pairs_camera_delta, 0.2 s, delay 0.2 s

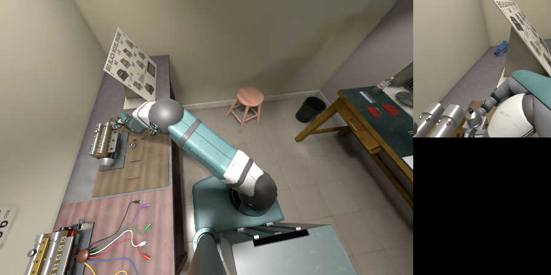R -520 -72 811, -80 41 43, -17 -85 50, 10, tips 15 28 124, 15 64 126, 7 44 68. Base. Head -9 60. Camera 1709, 0 -50 -87

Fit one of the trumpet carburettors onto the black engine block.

position x=+0 y=+3 z=-4 rotation rx=+0.2 ry=+0.1 rz=+0.1 grip=-10 thumb thumb_x=+0 thumb_y=+4 thumb_z=+0 index index_x=+0 index_y=-5 index_z=-1 middle middle_x=+0 middle_y=+0 middle_z=+0 | base forward=+1 left=+0 turn_left=+0.1
